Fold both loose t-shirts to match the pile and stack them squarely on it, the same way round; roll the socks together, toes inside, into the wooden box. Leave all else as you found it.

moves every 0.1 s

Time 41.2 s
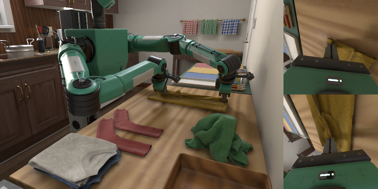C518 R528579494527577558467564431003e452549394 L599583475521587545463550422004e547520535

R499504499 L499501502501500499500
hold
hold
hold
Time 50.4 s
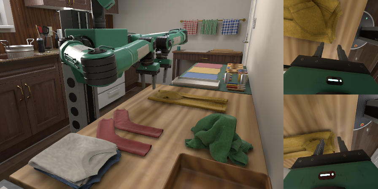C518 R507571491507598516410499543046e465527397 L523572521492599485410500543046e566512614

R499503500 L499503499
R500506501 L499506499
R500509501500500499497 L499509500499500500497
R501511501501500499500 L499511500
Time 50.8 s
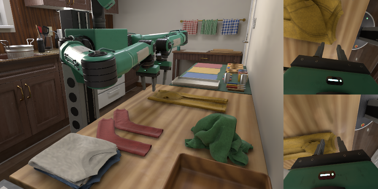C518 R507574491507598516410500543043e465529397 L523575521492598484410500543043e566514614

R501513502 L499512499499500500500e501506500
R501514502 L498513498e501505498
R501514501501500499500 L498514499499500500500
R501514501 L499514499
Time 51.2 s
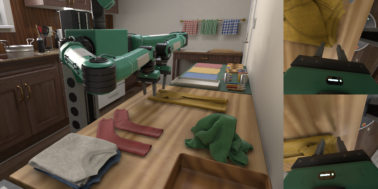C518 R508581491508598518410500543043e464533397 L522581520492598483410500543043e567517613

R501513502501500499497 L499513499499500500497
R500512502 L498511499499500501500
R500509501 L499509499
R500507501 L499507500
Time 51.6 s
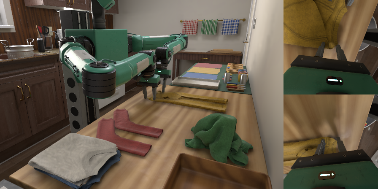C518 R508586492509598519410500543040e464537397 L522586519491598482410500543040e567521613

R500505501 L499505500
hold
R500504500501500501495 L500505500500500501495
R501504500
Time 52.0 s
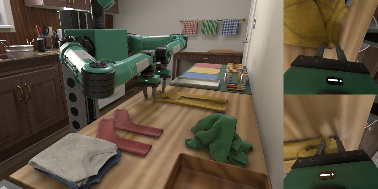C518 R509586492510598519410501543035e464537397 L522586519492598481410501543035e567521613

R501504500501500501494e500500501 L501505499500500501489
R501504500e500498500 L501505499501500501500
R501504500500500501494e501501501 L501505500501500501495
R502504499 L501505499
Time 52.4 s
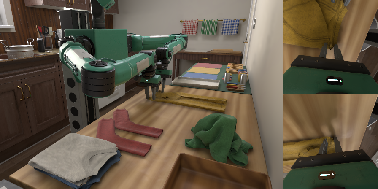C518 R509586491510598518410501543023e464536397 L523586519492598481410501543023e567521613

R501504499500500502494 L501505500501500501494
R502504499 L502505499
R501504499501500501494 L502505499501500501494
R502504499
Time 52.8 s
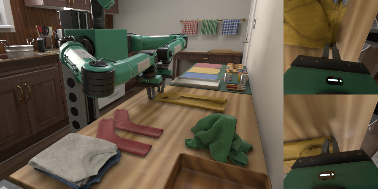C518 R510586491510598519410500543011e464536397 L524586518492598481410501543012e567521613

R501504499500500501497 L501505500500500501496
R502504499 L503505499
R502504499500500501495
R502504498 L503505499
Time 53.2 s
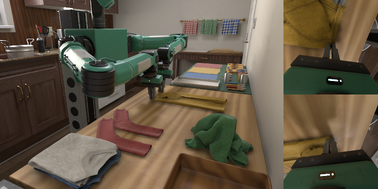C518 R511586491509598519410500543004e464536397 L525586518491598481410501544007e567521613

R502504499 L503505499
hold
hold
L501505500
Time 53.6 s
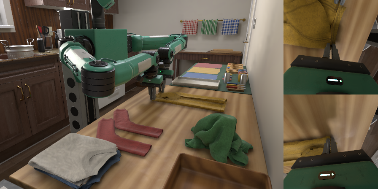C518 R512586490509598519410500543004e464536397 L525586518491598481410501544007e567521613

hold
hold
R501498499 L501499500
R501492499500500501500 L502493500501500501500
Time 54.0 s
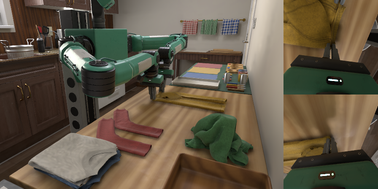C518 R512585490508598519410499543004e464536397 L526585518491598481410500543006e567521613

R502487499 L502488499501500501495
R501483499501500501500 L501483499500500501500
R502481499 L502482499500500501500
R503481498500500501500 L504482498501500501500
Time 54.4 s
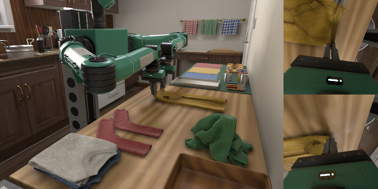C518 R514578489507598520410498543004e464533397 L527578517489598482410498543006e567518614

R505481498500500502500 L505481498501500502500
R506480497501500502500 L506480497e499490499
R506480497 L507480497501500501500e499487498
R507480496501500502500 L507481496501500502500
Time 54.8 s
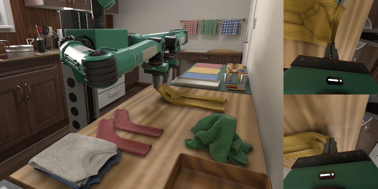C518 R516571488505598521410495543004e465528398 L530571516487598483410495543003e566513613

R509480496501499503500 L509480495501500502500
R512479495501499503500 L512479495501500502500
R514478493501500502500 L514478493501500503500
R515478491502500503500 L516479492502501503500
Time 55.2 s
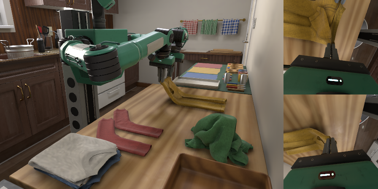C518 R522560485500597523410490542004e467524399 L536560512482597485411490544003e566510612

R517481491502500503500e505490504 L517481491502501503500e502498494
R519483490501500503500 L519483490501500503500e501496491
R520487490501499503500 L519487490501500503500e501496490
R520490490501499503500 L520490490501500503500e501498488
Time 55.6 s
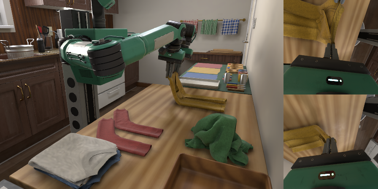C518 R530554481495597525410485541004e470520401 L544554509478597488411485544003e566508608

R520492489501500502500 L521492489501500503500
R522494488501500502500 L522494489502500502500
R523496488502500503500 L523496489502500502500
R523496488502500503500 L523496489501501503500
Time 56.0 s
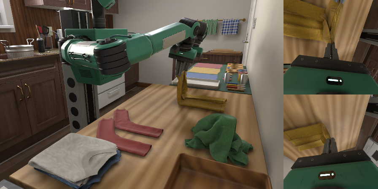C518 R542551475490595528411479540004e474520403 L555551503473596490412480544003e567508602

R523497489501500502500 L523497489501501503500
R522498489500500502500 L522499489501500502500
R521500489501499503500 L521500490501500502500e500500482
R520501489 L521501490501500502500
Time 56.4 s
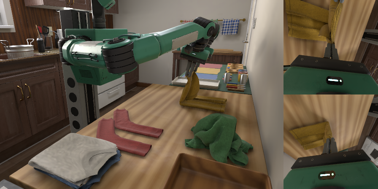C518 R551551471486595529411475539004e480520408 L564551498469595492414476544003e567509595

R519504490501500502500 L520504490501500502500
R518507491501500502500 L518507491501500502500
R517510492501500502500 L517509492501500502500
R516511491501500502500 L517511492501500502500
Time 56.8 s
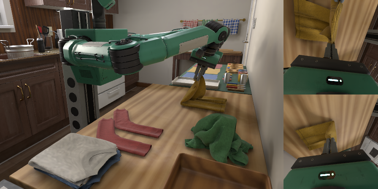C518 R560555466483593531412471538004e484521412 L574555493465593494415471544003e567511588

R515512492501500502500 L515513492501500502500
R514513493500500502500 L514513493501500502500
R513513494500500502500 L513513494501500502500
R512512494501500502500 L512512495501500501500e498506482
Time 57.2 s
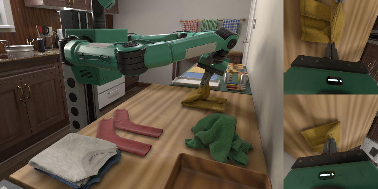C518 R567561462479592533413467538004e489523417 L581561490462592495416468544003e567515580

R510511494 L510511495501500501500e497503484
R508510495500500501500 L508510496
R504506498 L504506498
L501501500
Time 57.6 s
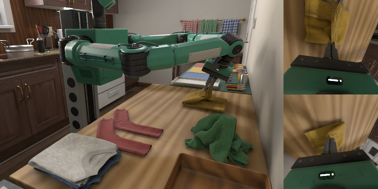C518 R570565461478592533414466538004e492525420 L584565488461592496416467543003e566517576

hold
hold
R499499500 L499499501500501501500
hold
